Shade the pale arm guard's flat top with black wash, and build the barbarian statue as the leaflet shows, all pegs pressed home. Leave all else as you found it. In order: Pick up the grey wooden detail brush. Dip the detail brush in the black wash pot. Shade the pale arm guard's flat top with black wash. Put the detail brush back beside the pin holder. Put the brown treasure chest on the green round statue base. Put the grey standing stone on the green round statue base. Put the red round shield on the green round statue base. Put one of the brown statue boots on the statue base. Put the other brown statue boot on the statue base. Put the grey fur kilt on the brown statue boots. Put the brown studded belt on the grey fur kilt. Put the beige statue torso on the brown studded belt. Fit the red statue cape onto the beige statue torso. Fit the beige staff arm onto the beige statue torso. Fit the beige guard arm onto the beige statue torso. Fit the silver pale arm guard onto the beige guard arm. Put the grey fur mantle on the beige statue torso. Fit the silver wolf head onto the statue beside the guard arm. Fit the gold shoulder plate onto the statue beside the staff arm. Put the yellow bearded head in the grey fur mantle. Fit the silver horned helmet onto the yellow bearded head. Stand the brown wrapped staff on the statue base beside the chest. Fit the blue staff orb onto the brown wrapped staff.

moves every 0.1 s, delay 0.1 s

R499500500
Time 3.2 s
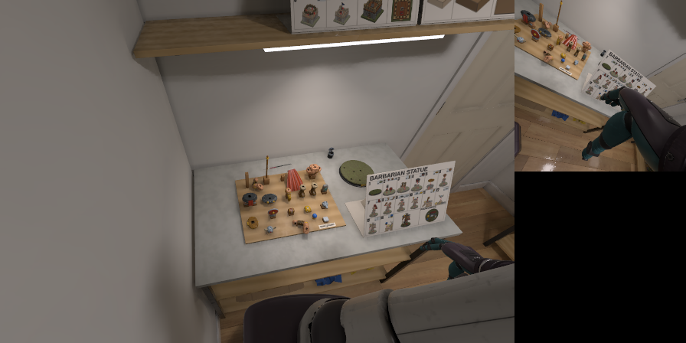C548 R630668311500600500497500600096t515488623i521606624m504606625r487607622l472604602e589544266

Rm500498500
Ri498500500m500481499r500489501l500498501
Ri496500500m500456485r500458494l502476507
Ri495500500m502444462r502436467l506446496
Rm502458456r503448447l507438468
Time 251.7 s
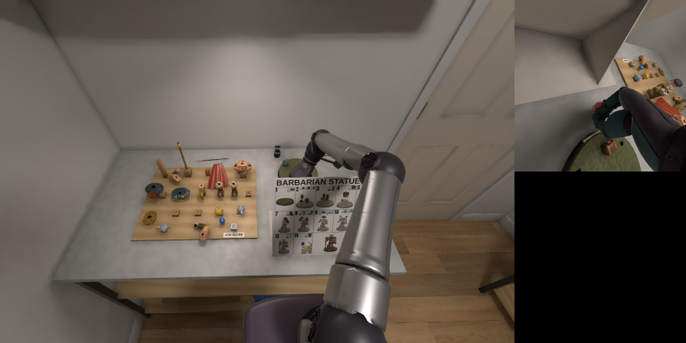C549 R544698398505600506428508431000t515544623i523550625m506550624r490543556l478542551e572604340

R482493491496498504500
R488495494497498503500
R492497496
hold
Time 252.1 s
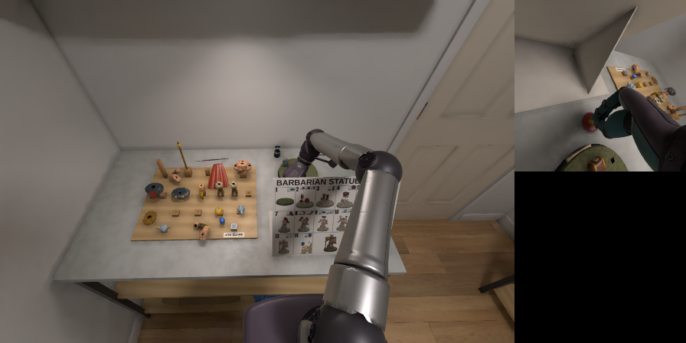C549 R538696395501600501429501429000t515544623i523550625m506550624r490543556l478542551e570604340

hold
hold
hold
hold
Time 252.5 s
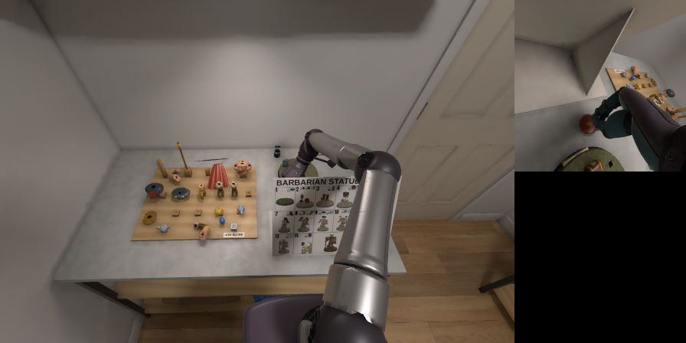C549 R537696395500600500430500429000t515544623i523550625m506550624r490543556l478542551e570604340

Re491495503
Re485490504
Re480487505
Re477487505
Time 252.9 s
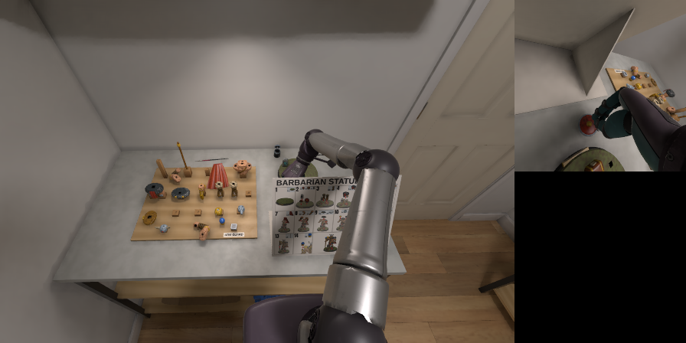C549 R537696395500600500430500429000t515544623i523550625m506550624r490543556l478542551e567601341

Re476488505
Re478491505
hold
hold
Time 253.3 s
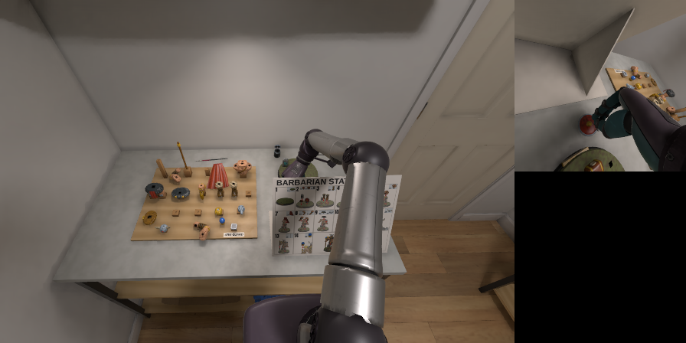C549 R537696395500600500430500429000t515544623i523550625m506550624r490543556l478542551e560598343

hold
hold
hold
Rt501509496i499495498m499497498r499500501
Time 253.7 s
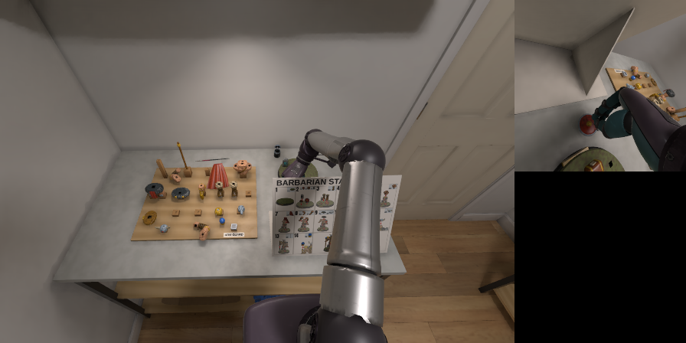C549 R537696395500600500430500429000t515544623i523550625m506550624r490543556l478542551e560598343

Rt500494500i501508501m500510501r500498503l500500502
Rt500475502i502524502m501526502r500496506l501497505
Rt500468502i501528501m500530501r500498509l501498507
Ri500520499m500523500r500499507
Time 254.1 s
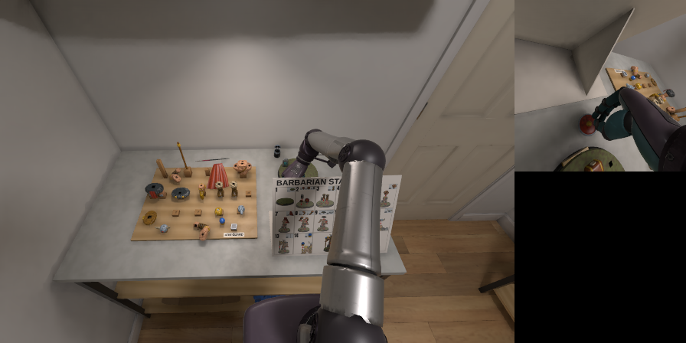C549 R537696395500600500430500429031t515525624i525570627m507572626r490540562l479539556e560598343

Rt500486500i499513499r500501503l500500503
Ri499507499r500500502l500500502
hold
hold
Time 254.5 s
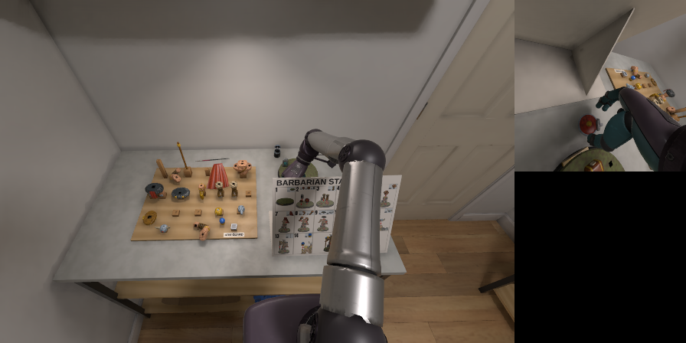C549 R537696395500600500430500429057t515511624i524582625m506583625r490540566l478539559e560598343

hold
R500501499500501500500
R500505499500503500500
R501510499500504500500
